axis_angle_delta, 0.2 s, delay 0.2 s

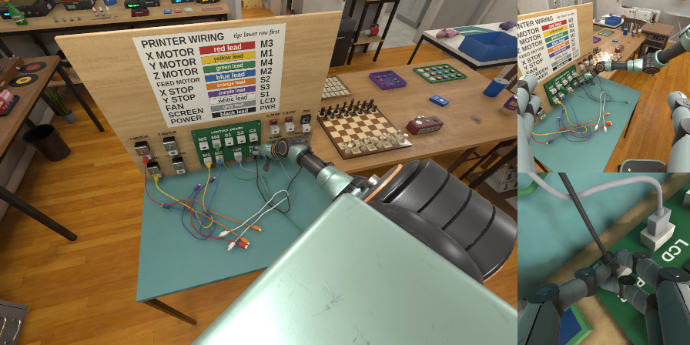R 595 -503 86, 69 2 -72, 58 57 57, 0, tips 0 -2 141, 12 18 149, -12 2 141. L 428 131 618, 0 -96 -29, -100 0 0, 126, tips 0 75 145, 12 -74 147, -12 -74 147. Base. Camera 103 -48 810, 46 -43 -78, -68 -73 0

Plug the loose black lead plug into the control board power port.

right position: 0.3 -0.2 0.0; rotation: -0.28 -0.53 -0.80 0.4; thumb: 0.0 2.1 -1.3; index: 0.0 -3.1 -1.5; middle: 0.0 -0.5 -0.2
left position: 0.4 -0.3 -0.1; rotation: 0.56 0.83 -0.04 0.1
base: 0.0 0.0 0.0
